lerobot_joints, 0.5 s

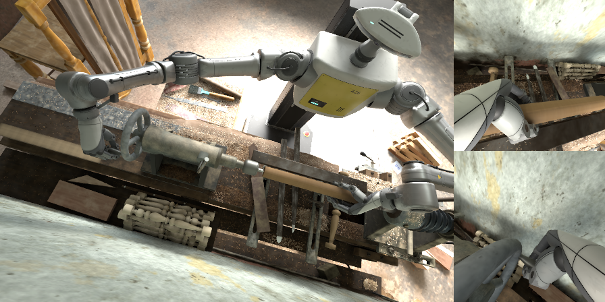R joints 44 79 1 55 93 -91 -22, 591 -716 981, 4 27 -96, 98 17 9, 0, tips 18 44 132, 18 56 134, 7 49 66, -11 46 60. L joints 77 65 -54 130 102 -66 110, 502 41 968, -48 -67 -57, -76 -1 64, 27, tips 15 -29 134, 25 -76 136, 6 -69 135, -11 -64 131. Torso joints 547. Camera 729 -383 1717, -33 2 -95, -25 96 11
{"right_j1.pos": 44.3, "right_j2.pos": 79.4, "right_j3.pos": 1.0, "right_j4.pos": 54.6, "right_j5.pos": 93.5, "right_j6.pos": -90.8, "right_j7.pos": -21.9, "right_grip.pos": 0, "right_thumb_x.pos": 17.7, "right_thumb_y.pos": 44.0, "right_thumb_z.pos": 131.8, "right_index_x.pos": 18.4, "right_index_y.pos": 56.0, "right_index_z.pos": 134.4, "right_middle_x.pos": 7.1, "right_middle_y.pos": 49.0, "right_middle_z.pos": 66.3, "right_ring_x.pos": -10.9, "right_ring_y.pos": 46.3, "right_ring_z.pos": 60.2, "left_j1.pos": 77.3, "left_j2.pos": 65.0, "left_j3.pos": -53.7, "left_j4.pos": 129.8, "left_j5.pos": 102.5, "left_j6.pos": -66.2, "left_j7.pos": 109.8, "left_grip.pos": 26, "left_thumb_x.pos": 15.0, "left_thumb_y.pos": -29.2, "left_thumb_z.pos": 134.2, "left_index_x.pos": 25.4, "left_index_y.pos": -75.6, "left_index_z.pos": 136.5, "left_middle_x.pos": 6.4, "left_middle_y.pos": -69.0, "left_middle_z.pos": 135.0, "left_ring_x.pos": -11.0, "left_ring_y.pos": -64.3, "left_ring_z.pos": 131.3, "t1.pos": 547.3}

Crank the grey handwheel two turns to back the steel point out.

{"right_j1.pos": 31.2, "right_j2.pos": 88.2, "right_j3.pos": 13.0, "right_j4.pos": 63.8, "right_j5.pos": 101.7, "right_j6.pos": -94.9, "right_j7.pos": -16.3, "right_grip.pos": 0, "right_thumb_x.pos": 19.6, "right_thumb_y.pos": 68.1, "right_thumb_z.pos": 120.5, "right_index_x.pos": 23.0, "right_index_y.pos": 30.4, "right_index_z.pos": 121.8, "right_middle_x.pos": 6.7, "right_middle_y.pos": 48.3, "right_middle_z.pos": 68.3, "right_ring_x.pos": -10.9, "right_ring_y.pos": 46.3, "right_ring_z.pos": 60.3, "left_j1.pos": 77.1, "left_j2.pos": 65.0, "left_j3.pos": -53.7, "left_j4.pos": 129.7, "left_j5.pos": 102.5, "left_j6.pos": -66.1, "left_j7.pos": 109.5, "left_grip.pos": 10, "left_thumb_x.pos": 16.1, "left_thumb_y.pos": -36.7, "left_thumb_z.pos": 133.1, "left_index_x.pos": 24.4, "left_index_y.pos": -65.9, "left_index_z.pos": 134.4, "left_middle_x.pos": 6.4, "left_middle_y.pos": -68.1, "left_middle_z.pos": 135.0, "left_ring_x.pos": -11.1, "left_ring_y.pos": -65.1, "left_ring_z.pos": 131.3, "t1.pos": 548.3}
